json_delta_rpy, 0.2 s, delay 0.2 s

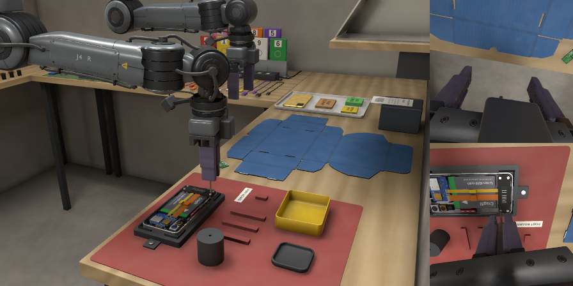R 425 -114 74, 0 0 -100, -17 99 0, 12. L 330 260 140, 0 0 -100, 0 -100 0, 94. Base. Camera 765 -754 426, -42 83 -37, 89 45 -2

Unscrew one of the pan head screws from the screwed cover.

{"right": {"grip": 0.00}}
